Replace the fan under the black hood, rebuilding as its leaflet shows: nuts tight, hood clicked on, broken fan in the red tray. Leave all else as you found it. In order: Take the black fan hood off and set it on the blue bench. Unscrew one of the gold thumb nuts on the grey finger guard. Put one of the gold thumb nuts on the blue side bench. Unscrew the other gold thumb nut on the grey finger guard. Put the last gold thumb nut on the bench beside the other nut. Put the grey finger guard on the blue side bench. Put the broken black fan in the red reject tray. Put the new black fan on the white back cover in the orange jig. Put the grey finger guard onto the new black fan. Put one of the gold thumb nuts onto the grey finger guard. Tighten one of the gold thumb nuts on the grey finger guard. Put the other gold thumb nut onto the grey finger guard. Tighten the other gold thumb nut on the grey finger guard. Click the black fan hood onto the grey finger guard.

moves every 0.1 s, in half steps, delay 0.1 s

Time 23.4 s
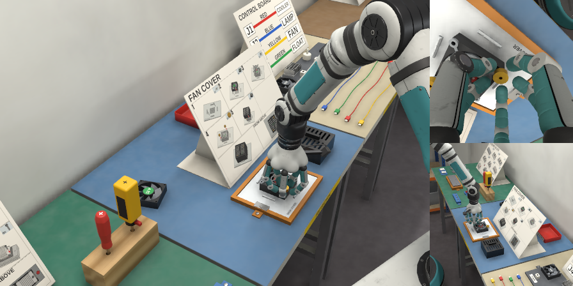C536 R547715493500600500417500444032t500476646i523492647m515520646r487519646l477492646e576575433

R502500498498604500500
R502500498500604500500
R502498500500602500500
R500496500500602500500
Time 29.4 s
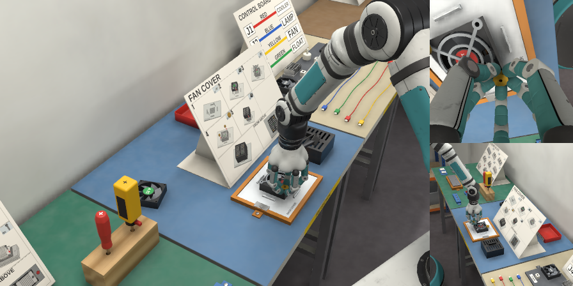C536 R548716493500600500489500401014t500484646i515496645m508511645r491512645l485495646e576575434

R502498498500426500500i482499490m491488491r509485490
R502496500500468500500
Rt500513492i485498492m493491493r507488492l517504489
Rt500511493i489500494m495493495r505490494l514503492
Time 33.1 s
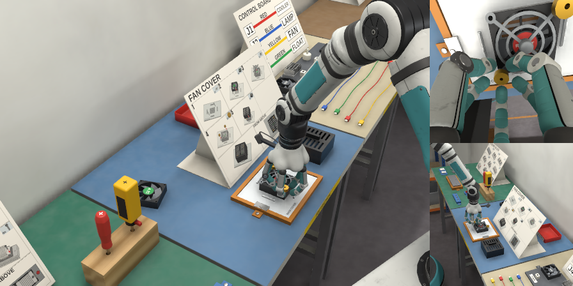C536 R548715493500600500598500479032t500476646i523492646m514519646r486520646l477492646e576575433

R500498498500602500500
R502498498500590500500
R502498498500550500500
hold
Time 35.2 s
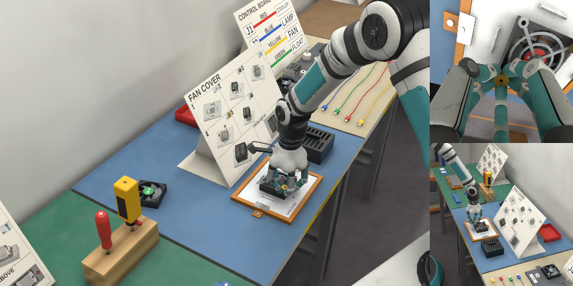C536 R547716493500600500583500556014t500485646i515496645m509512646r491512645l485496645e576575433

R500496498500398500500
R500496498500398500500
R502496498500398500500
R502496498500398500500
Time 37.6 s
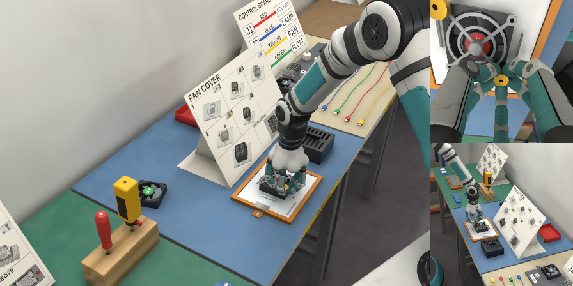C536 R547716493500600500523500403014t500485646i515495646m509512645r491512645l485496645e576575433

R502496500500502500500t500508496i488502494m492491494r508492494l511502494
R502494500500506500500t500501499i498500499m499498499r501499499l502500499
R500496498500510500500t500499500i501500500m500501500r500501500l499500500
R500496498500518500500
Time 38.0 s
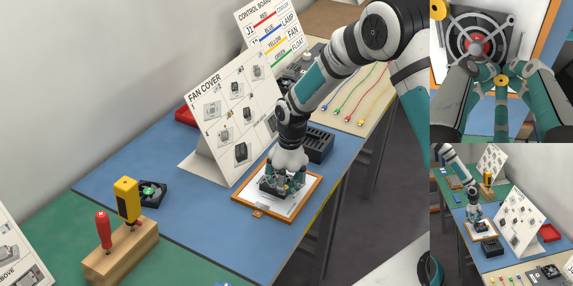C536 R547715493500600500520500402016t500484646i516495646m510512646r491513646l484495646e576575433

R502496498500550500500t500500499i500500499m500501499r500500499l500500499
R502498498500584500500t500499499i501500499r499500499l500499499
R502498498500600500500t500496500i504499500m502503500r497503500l497498500
R502498500500602500500t500494500i506498500m504506500r495505500l494497500
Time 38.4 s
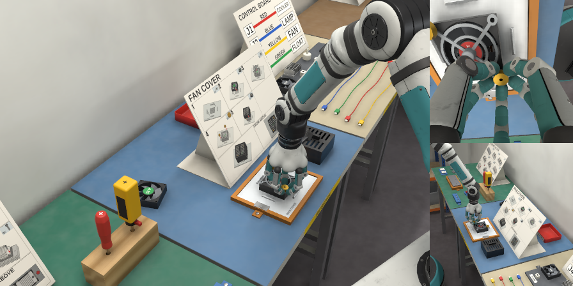C536 R547715493500600500473500404019t500482646i517495645m510514646r490514645l483495645e576575433

R502498500502602500500i505498501r495506501l494498501
R502500498500602500500t500497501m502504501r498504501l497499501
R500498498500602502500i502499501
R500498498500604500500
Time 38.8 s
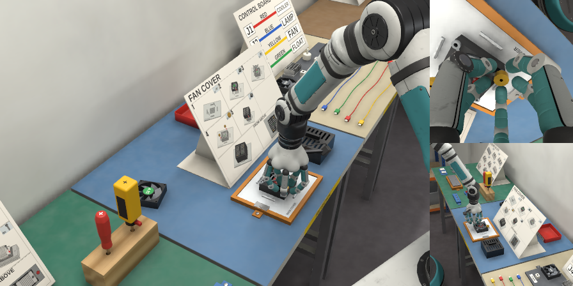C536 R547715493500600500418500442032t500476646i522493646m514519646r486520646l477493646e576575433

R502498498500604500500
R502498500500602500500
R502498500500602500500
R502500498500602500500
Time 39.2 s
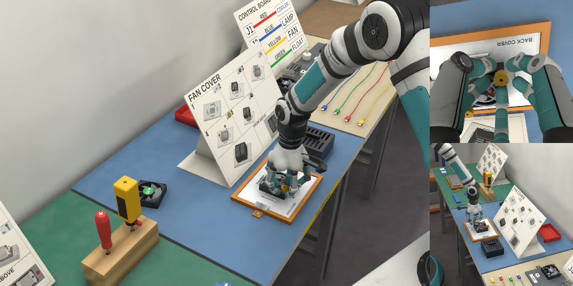C536 R547715493500600500404500527033t500476647i523493646m514520647r486520646l477493646e576575433

R502498498500602500500
R500498498500602500500
R500498500502602502500
R502498498502602502500
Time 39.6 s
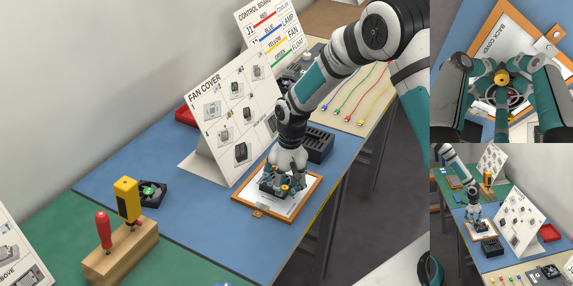C536 R547715493500600500443500582033t500476647i523493646m514520647r486520646l477493646e576575433

R502498498500602500500
R502498498498602500500
R502498500500602500500
R502498500500604500500
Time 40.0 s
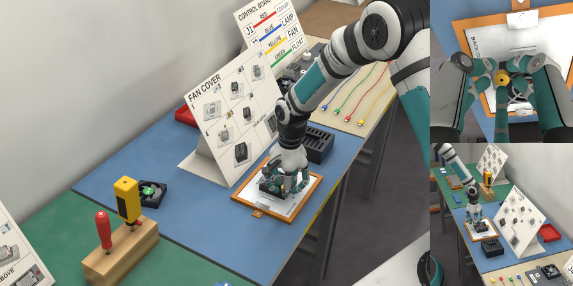C536 R547715493500600500518500598033t500476647i523493646m514520647r486520646l477493646e576575433

R500498498500604502500
R502498498500602500500
R502498498500602500500
R500500498502602500500
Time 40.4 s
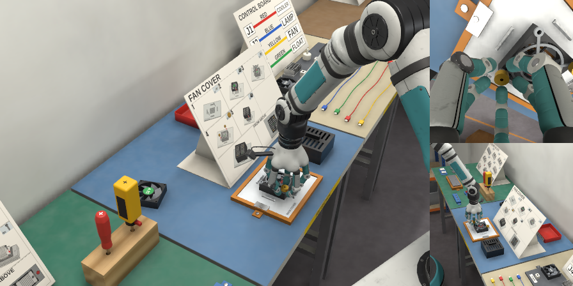C536 R547715493500600500588500548033t500476647i523493646m514520647r486520646l477493646e576575433

R502498500502602500500
R502498500500602500500
R502498498500602500500
R502498498500602500500
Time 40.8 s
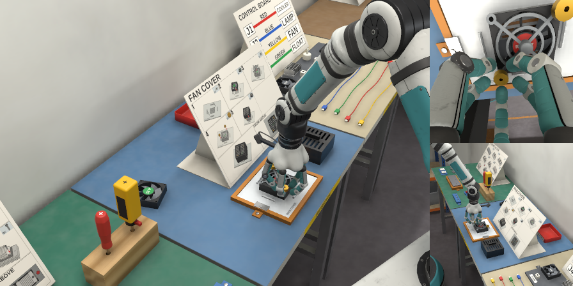C536 R547715493500600500596500472033t500476647i523493646m514520647r486520646l477493646e576575433

R500498498500602500500
R500498498500576500500
R502498498500532500500
hold
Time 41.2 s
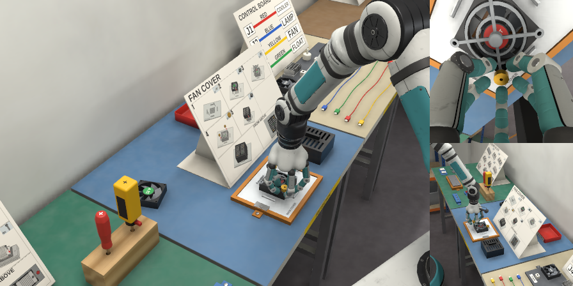C536 R547715493500600500561500421033t500476647i523493646m514520647r486520646l477493646e576575433

R502498500500500500500
hold
Rt500501500m500499500r499500500
R500500498t500504500i497501500m498497500r501497500l503501500
R500500498502496500500t500505500i493502500m496494500r504494500l506502500
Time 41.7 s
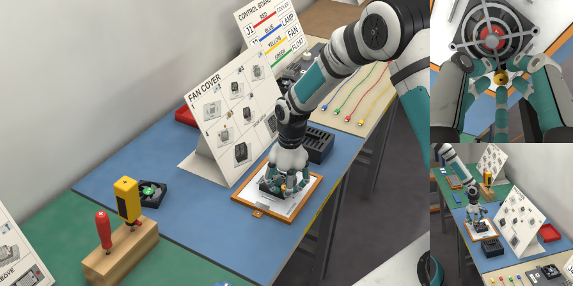C536 R547715493500600500560500420031t500477647i522493647m514519647r486520646l478493646e576575433

R500500498502492500500t500505500i493502500m497496500r506492500l509503500
R502500500500488500500t500505500m497495500r503496500l505502500
R502500500500464500500t500505500i495502500m497495500r503496500l505502500
R502498498500428500500t500502499i496501498m497496498r502497498l503501498
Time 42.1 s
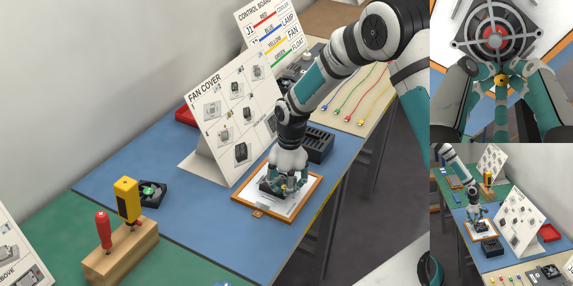C536 R547716493500600500572500430018t500483647i516495647m510514648r490514647l484495647e576575433

R502498498500404500500t500506496i490503494m493491494r507491494l510504494
R502498498500398500500t500511493i483505489m489485488r511486489l517506489
R502496500500398500500t500513491i481506487m488483486r512484487l519508486
R500496498500398500500t500512492m489484487r512485488l519508487
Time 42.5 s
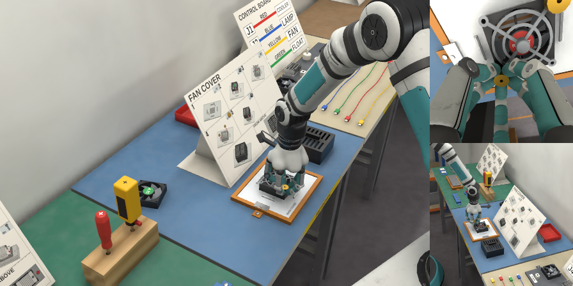C536 R547716493500600500600500498015t500485645i514496646m509513646r491512645l486494646e576575433

R500496498500398500500t500512493l518509488
R502496500500396500500i481504488
R502496500500396500500
R502496498500398500500
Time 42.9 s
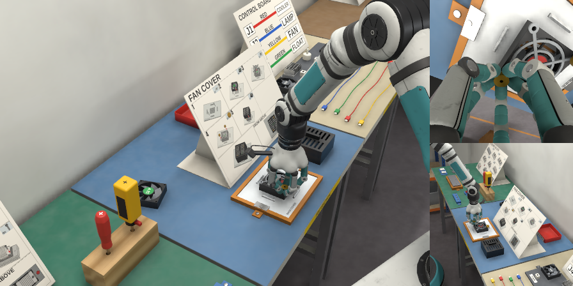C536 R547716493500600500571500570014t500485645i514496646m509512646r491512645l486494646e576575433

R500496498500398500500
R500496498500398500500
R502496498500398500500l517510488
R502496500500398500500
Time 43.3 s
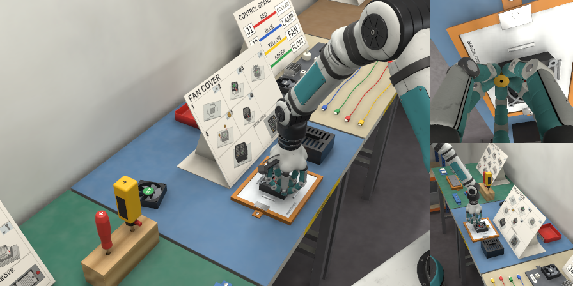C536 R547716493500600500511500599014t500485645i514496646m510513646r491512645l486494646e576575433

R500496500500398500500
R500496498500396500500
R502496498500396500500
R502496498500398500500
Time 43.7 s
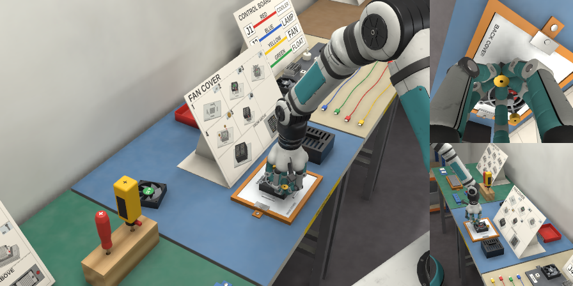C536 R547716493500600500430500571015t500485645i514496646m510513646r491512645l486495646e576575434

R502496498500398500500
R500496498500398500500
R500496498500398500500
R500496498500396500500
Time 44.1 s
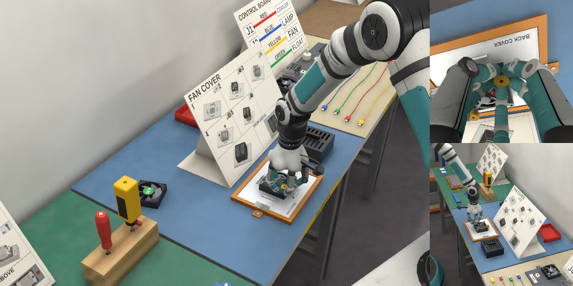C536 R547716493500600500401500510015t500485645i514495645m510512646r491512645l486495646e576575434

R502496498502396500500
R502496498502398500500t500511494i481504488m487485488l517510488
R500496498500398500500
R500496498500398500500
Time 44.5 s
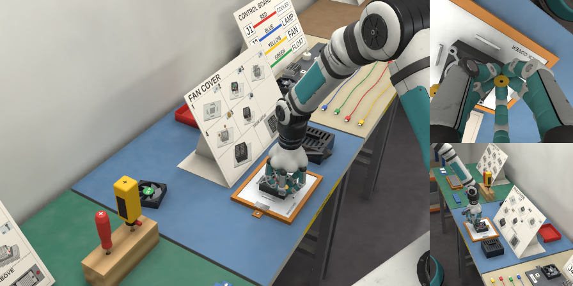C536 R547716493500600500423500437015t500485645i514495646m509513646r491512645l486495646e576575434

R502496498500398500500
R502496498500398500500
R500496498502398500500
R500496498502410500500
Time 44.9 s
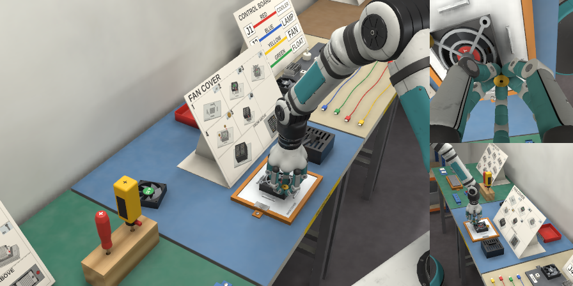C536 R547716493500600500490500400015t500485645i514495646m509513646r491512645l486495646e576575434

R502496498500448500500
hold
Rt500509495i485503491m491488491r508487491l514509490
Rt500507496i487502493m492489493r507489493l511509492
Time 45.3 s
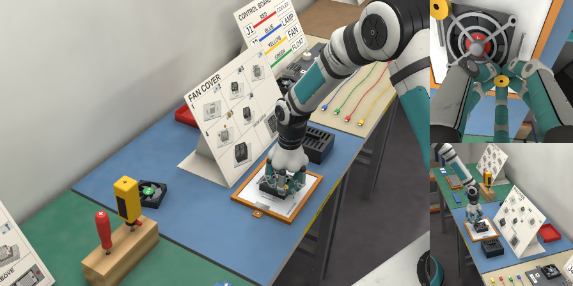C536 R547716493500600500523500403015t500485645i514495646m509513646r491512645l486495646e576575433

hold
Rr507489493l512509492
Ri487503492l512508492
R500494498
hold
Ri486503492m491489492l513508492
Rt500509495i484504490m489487490r508487491l515509490
Rm490487490l515508490
R502494498500502500500t500504498i493502496m495494496r504494496l507504496
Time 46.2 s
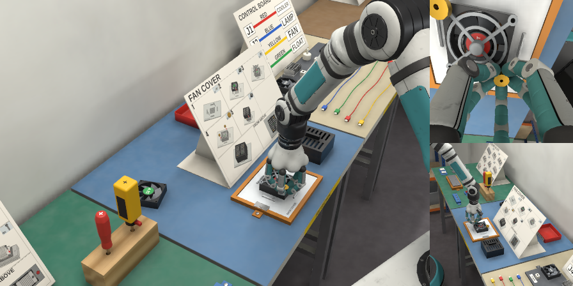C536 R547715493500600500522500403015t500484645i514495646m509513646r491512646l485495646e576575433

R502494498500504500500t500499500i501500500m501500500r500501500l499500500
R500494500500506500500m501501500
R502494500500512500500t500499500r499500500l499500500
R502496498500540500500i500500499m500501500r499500500
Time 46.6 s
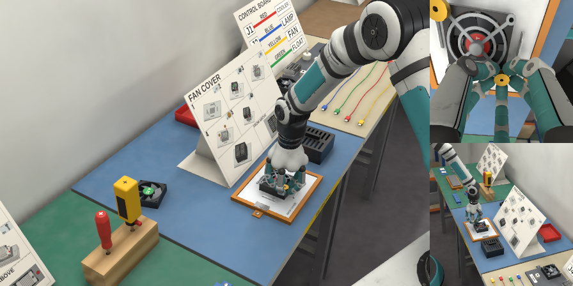C536 R547715493500600500518500402019t500483646i516494646m511514647r491514646l484495646e576575433

R502498498500578500500t500498500i501499500m501501500r499501500l498500500
R500500498500598500500t500494500i506498500m503505500r496505500l495498500
R502500498500602500500t500494500i508498500r495506499l494498500
R502498498500602500500i506499500r497504500
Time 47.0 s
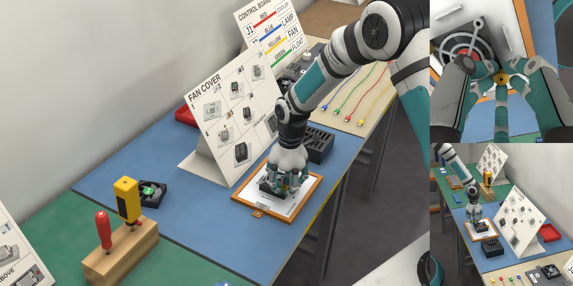C536 R547715493500600500451500413028t500477646i521493646m513518646r487518646l480494646e576575433

R502498498500604500500i503500501
R500498498500604500500
R500498500500604500500
R502498500500604500500
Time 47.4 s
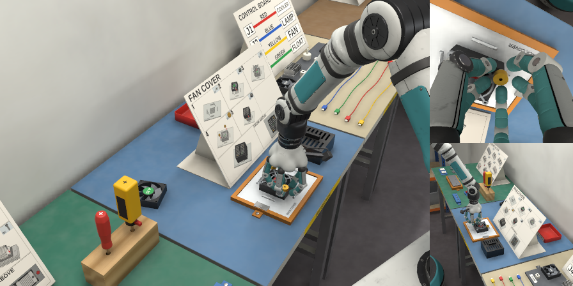C536 R547715493500600500407500464032t500476646i524492647m514519646r486520646l477493646e576575433

R502498498500602500500
R502498498500602500500
R502498498500604500500
R502500498500604500500
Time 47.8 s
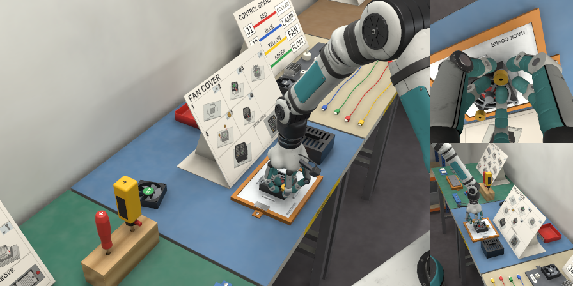C536 R547715493500600500414500551032t500476646i524493647m514519646r486520646l477493646e576575433

R502500500500602500500
R500498500502602500500
R502498498502604500500
R502498498500604502500
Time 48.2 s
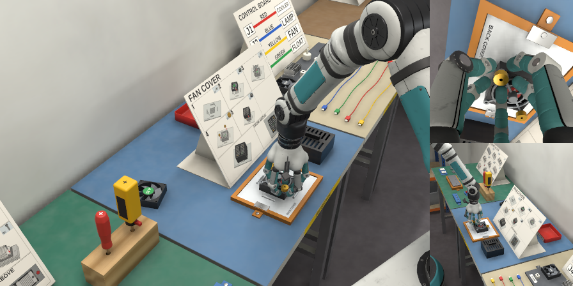C536 R547715493500600500476500597032t500476646i524493647m514519646r486520646l477493646e576575433

R502498498500604502500
R502498500500602500500
R500498500500602500500
R500498498500604500500
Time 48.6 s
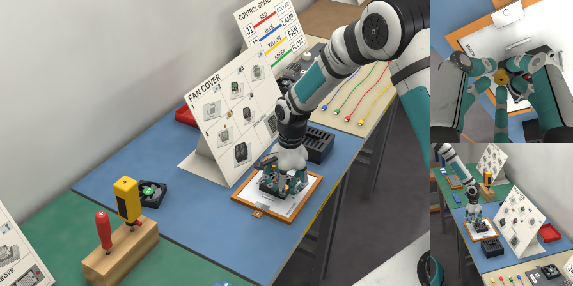C536 R547715493500600500543500590032t500476646i524493647m514519646r486520646l477493646e576575433

R502498498500604500500
R502498498500602500500
R502498498500602500500
R502498498502604500500
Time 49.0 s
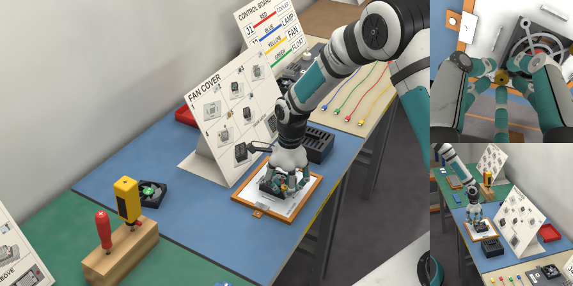C536 R547715493500600500595500532032t500476646i524493647m514519646r486520646l477493646e576575433

R502498500502580500500
R500498500500538500500
hold
hold
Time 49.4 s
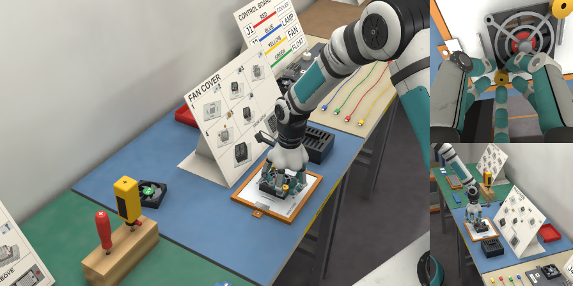C536 R547715493500600500599500486032t500476646i524493647m514519646r486519646l477493646e576575433

R502498498
hold
hold
R502500498
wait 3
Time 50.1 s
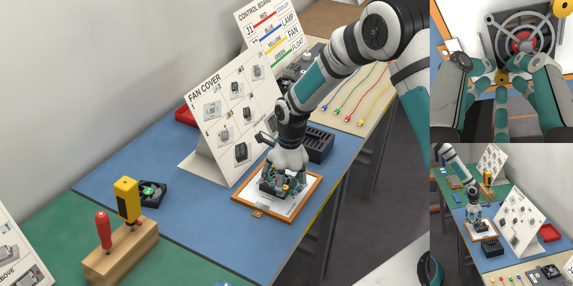C536 R547715493500600500599500486032t500476646i524493647m514519646r486520646l477493646e576575433

R502498500500498502500t500502500i496501500m498498500r501498500l503501500
R502498500500494502500t500506500i493502500m496495500r503495500l506502500
R502498498500490500500t500509500m494492500r505493500l509503500
R502498498500482500500t500504500i494502499m497496500r503496500l505501500
R500498498500450500500t500504501i494502500m497496500r503496500l505501500
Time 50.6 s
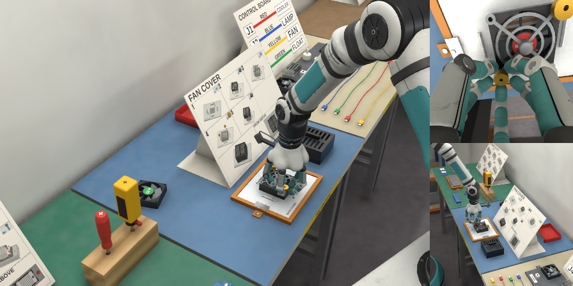C536 R547715493500600500600500491022t500481646i519494647m511515647r488516647l482494647e576575433

R502498498502416500500t500501499i497501498m498497498r502498498l503501498
R502498498502400500500t500505497i493502496m496492495r505494496l507503496
R502498498500396500500t500509495i488503493m493488492r507490493l512505493
R500498500500396500500t500509495i488503493m493488492l512505493
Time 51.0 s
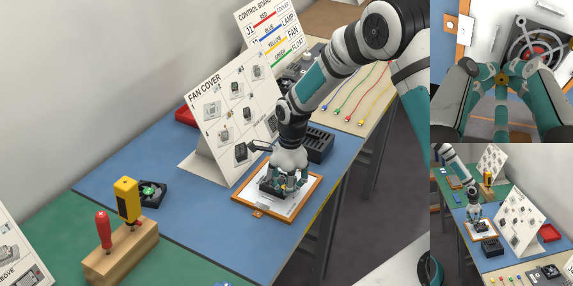C536 R547715493500600500590500544017t500483646i516495646m509514647r490513646l485495646e576575433

R500498500500396500500
R502496498500396500500l511506493
R502496498500398500500m495487493
R502496498500398500500
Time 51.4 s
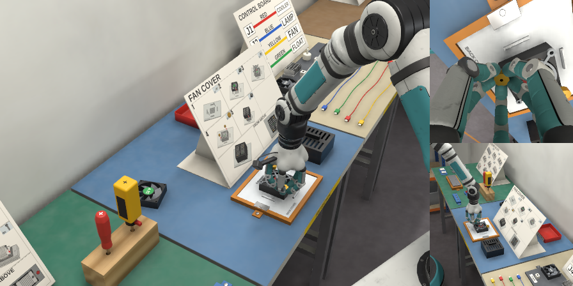C536 R547715493500600500521500598015t500484646i515495646m508513646r491513646l486495646e576575433

R500498498500396500500
R500498498500396500500
R500496498500396500500
R500496498500396500500
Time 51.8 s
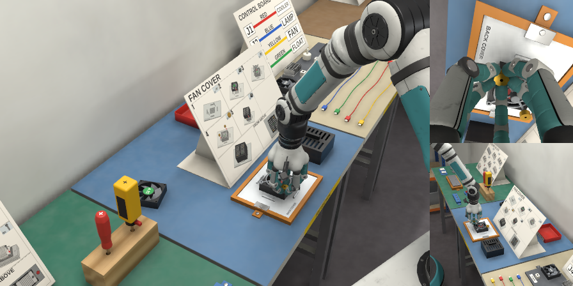C536 R547715493500600500454500589015t500484646i515495646m508513646r491513646l486495646e576575433

R502498498500398500500
R502498498500398500500
R500496498500396500500
R500498498502396500500
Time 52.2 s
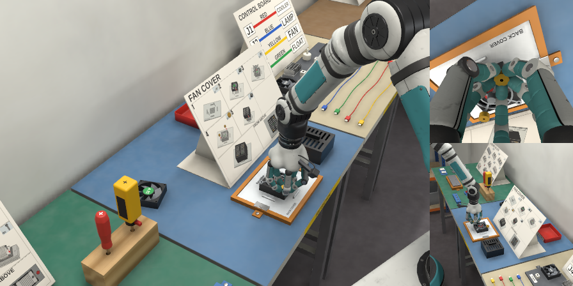C536 R547715493500600500404500529015t500484646i515495646m509513646r491513646l486496646e576575433

R502498498502396500500
R502498498500396500500
R502498498500398500500
R502498498500398500500i490505493r504490494
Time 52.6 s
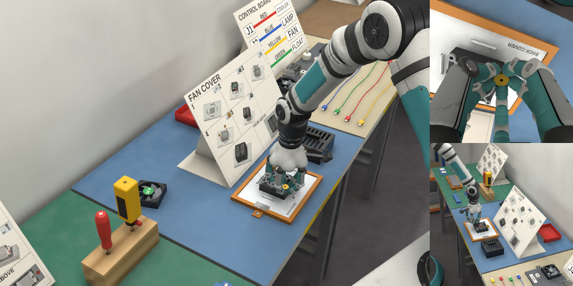C536 R547715493500600500412500452015t500484646i515494646m509512646r491513646l486496646e576575433

R502498498500396500500
R500498500500396500500
R500498500502396500500
R502498498502400500500
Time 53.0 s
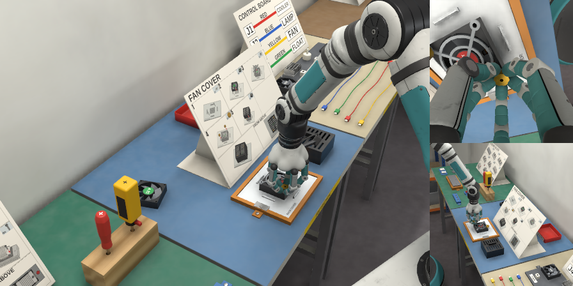C536 R547715493500600499473499404015t500484646i515495645m509513646r491513645l486496646e576575433

R502494498500434500500
R502490498500474500500
hold
hold
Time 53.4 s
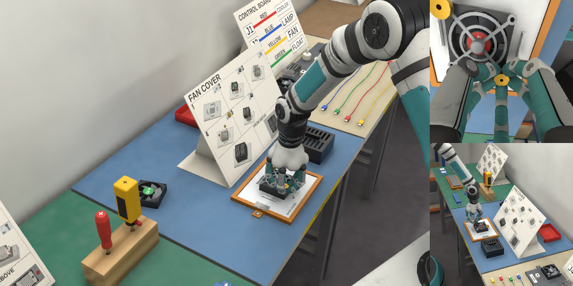C536 R547714493500600500523500403015t500484646i515495645m509513646r491513645l486496646e576574433

hold
R502488500500518500500
R500480498500540500500
R498480489500566500500
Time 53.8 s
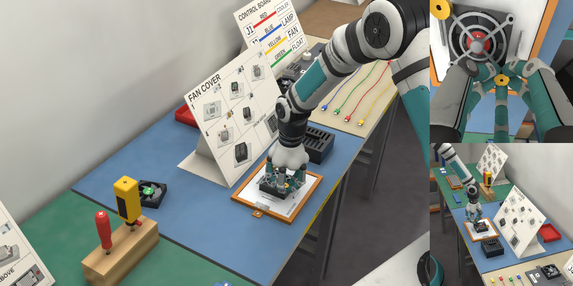C536 R547713493500600500517500402015t500484646i515495645m509513646r491513645l486496646e576574432

R497488479500588500500
R494496462500594500500t500509495i490505494m494487492l511504493
R489504448500594500500
R486510435500590500500
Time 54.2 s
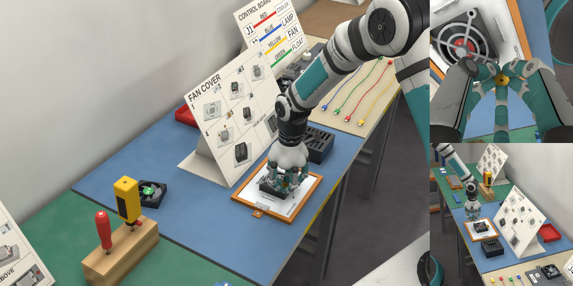C536 R546711487500600500450500413015t500484646i515495645m509513646r491513645l486495646e576570428

R485514427500584500500
R484518425500582502500
R484520427500580502500
R486520433500580500500
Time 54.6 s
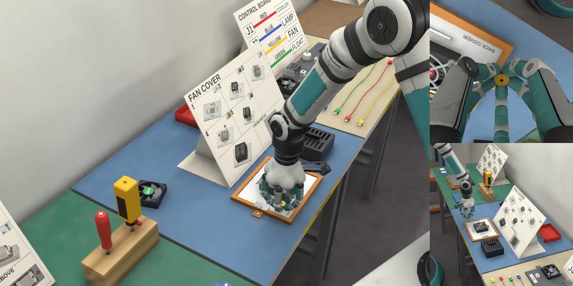C536 R542714473500600500411500454015t500484646i515495645m509513646r491513645l486495645e573568423

R489518440498582500500
R490518451498584502500i490504495r503490495
R492518461500586502500
R497520475500586500500
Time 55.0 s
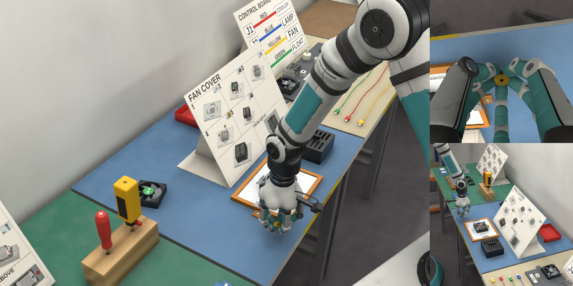C536 R539719460500600500401500515015t500484646i515495645m509513646r491512645l486495645e569567420

R501522486500580500500
R501520494500562502500
R500518498500540502500
R502510500500520500500
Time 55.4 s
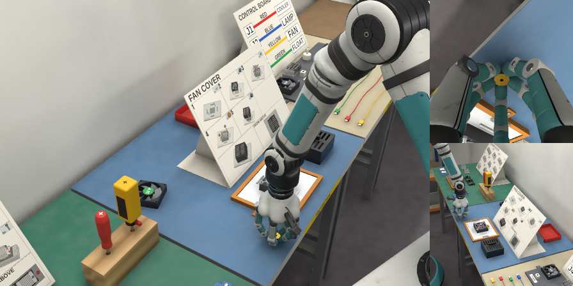C536 R538724456500600500428500570015t500484646i515495646m509513646r490512645l486495645e566570422

R502502500500506500500
hold
hold
Rt500507496i492503496m495489494r503493496l508504496
R502496498500502500500t500503499i497501499m498496498r501497499l503501499
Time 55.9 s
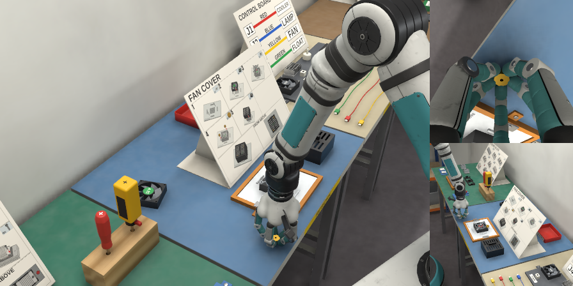C536 R538725456500600500432500573015t500484646i515495646m509513646r490512645l486495645e566570422

Rt500499500i501500500m500501500r499500500l499500500
hold
Rm501500499r500501499
Rt500499499i501500499m501500499r499501499l499500499
